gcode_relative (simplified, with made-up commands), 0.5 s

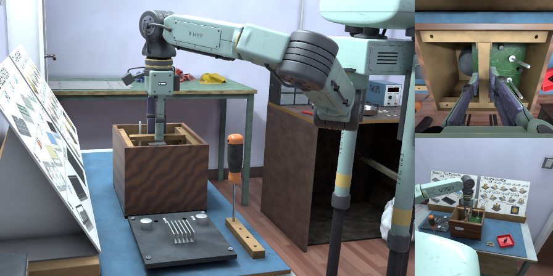R 683 -15 173, 0 0 -100, 4 -100 0, 19. Base. Camera 868 1120 441, -25 -94 -24, -97 25 4

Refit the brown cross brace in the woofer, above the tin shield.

G91 G1 X0.0 Y-0.1 Z-6.7 A0.0 B0.0 C0.0 S0.5
